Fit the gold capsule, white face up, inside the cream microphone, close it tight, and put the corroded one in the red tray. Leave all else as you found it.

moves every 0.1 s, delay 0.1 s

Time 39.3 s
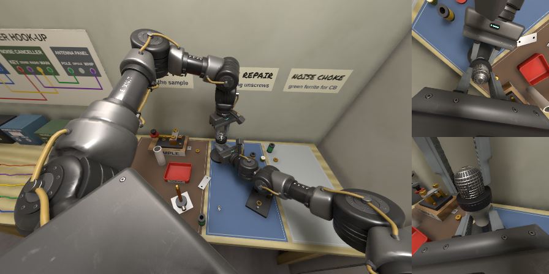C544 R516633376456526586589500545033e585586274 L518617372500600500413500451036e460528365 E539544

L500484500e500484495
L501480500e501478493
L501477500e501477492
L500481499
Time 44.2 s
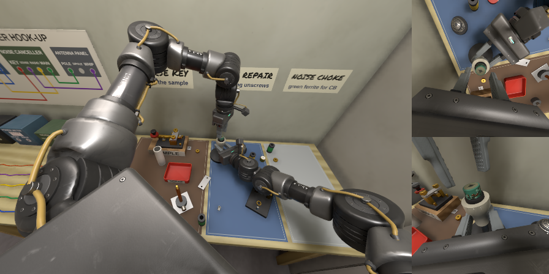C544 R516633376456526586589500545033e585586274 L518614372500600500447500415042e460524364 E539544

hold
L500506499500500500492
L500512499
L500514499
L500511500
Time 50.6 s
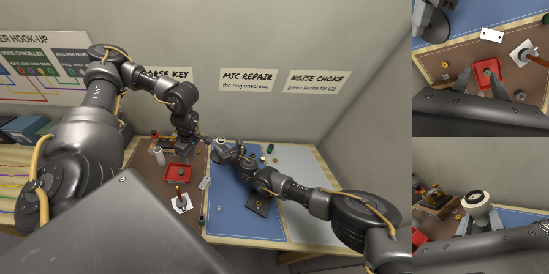C544 R516634376456526586589500545033e584587274 L484625347500600500447500415046e430534365 E539544

L536457507
L538458507e530464491
L540460508e533463488
L544465509e536468488
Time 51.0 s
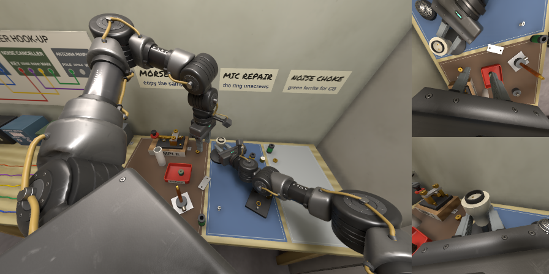C544 R516634376456526586589500545033e584587274 L499607350500600500447500415046e443518362 E539544

L548471509
L552479510
L554488510
L555494511
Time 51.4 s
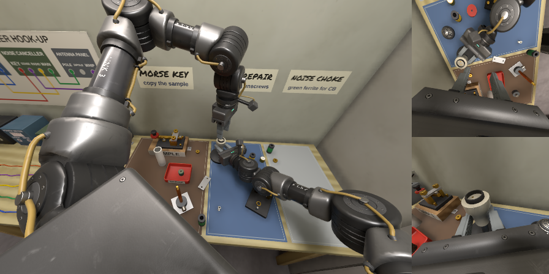C544 R516634376456526586589500545033e584587274 L516595353500600500447500415046e460508358 E539544

L556498511
L556500511e554502484
L557501511
L556500511
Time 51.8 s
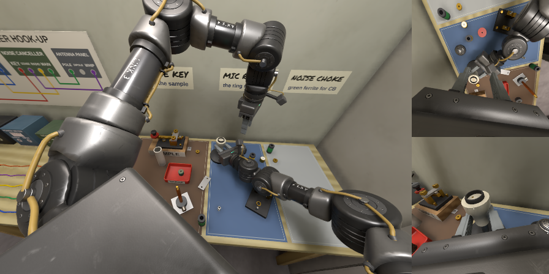C544 R516634376456526586589500545033e584587274 L542593358499600499447499415046e482508352 E539544

L556501511
L553509511
L546523510
L533538507
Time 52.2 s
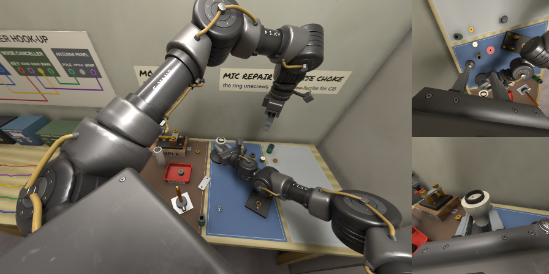C544 R516634376456526586589500545033e584587274 L565594362500600499447499415046e506514341 E539544

L516550504
L503557502
L498559502
L499559501
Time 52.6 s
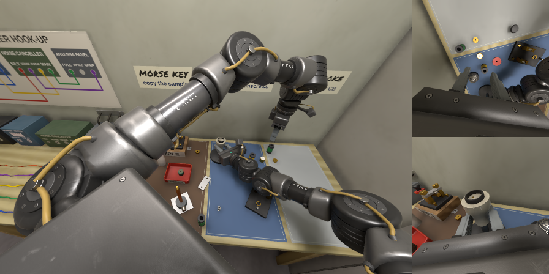C544 R516634376456526586589500545033e584587274 L574612364500600500447499415046e517529339 E539544

L500557500
L500551500
L500540500
L500525500
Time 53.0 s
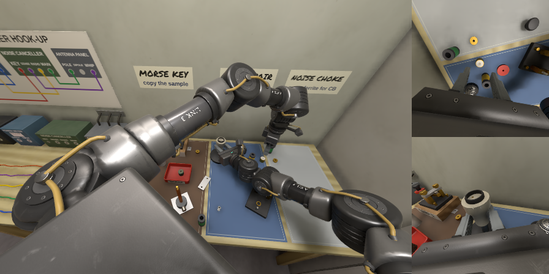C544 R516634376456526586589500545033e584587274 L573635364500600500447500415046e519545341 E539544

L500511500
hold
hold
hold
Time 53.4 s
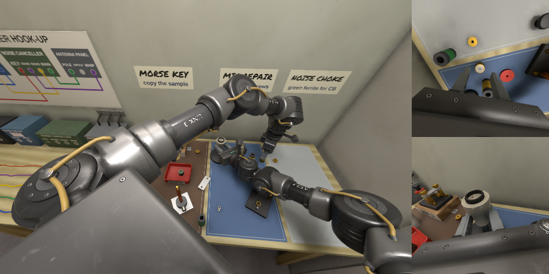C544 R516634376456526586589500545033e584587274 L574642364500600500447500415046e520550341 E539544

hold
L500509500500500500492
L500519500
L500523500
L500519500
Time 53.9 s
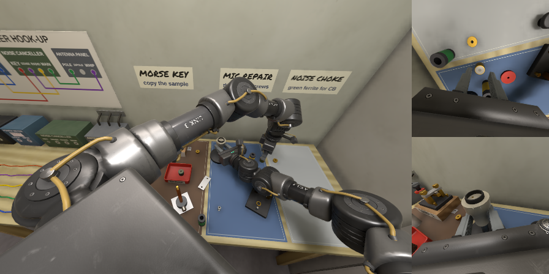C544 R516634376456526586589500545033e584587274 L574646364500600500447500415038e520552340 E539544

L500511500
L500505500
hold
hold
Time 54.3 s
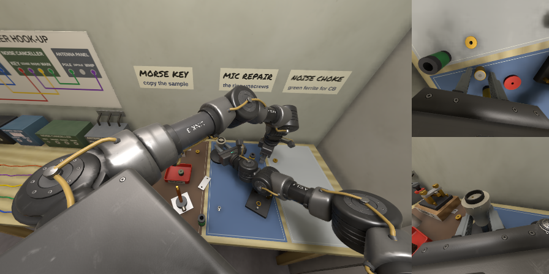C544 R516634376456526586589500545033e584587274 L574651364500600500447500415038e521557339 E539544

L500500500500501500462
hold
L500500499500500500500
hold
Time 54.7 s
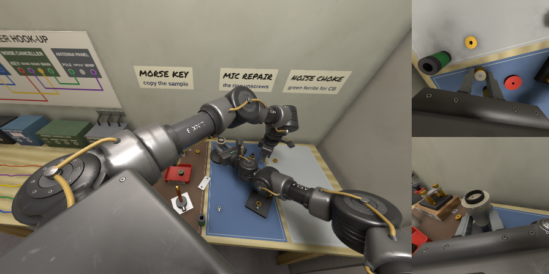C544 R516634376456526586589500545033e584587274 L574651364500600500447500415025e521557339 E539544

L500497500
L500485500
L499471501
L493458504
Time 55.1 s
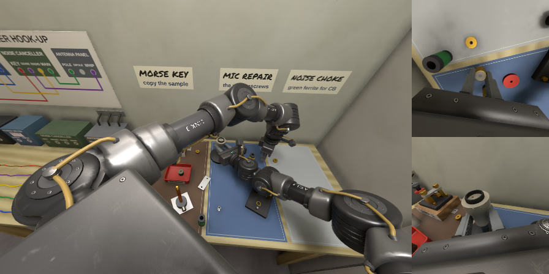C544 R516634375456526586589500545033e584587274 L574647364500600500447500415022e520555340 E539544

L484452508
L470457515
L459468520
L451476521
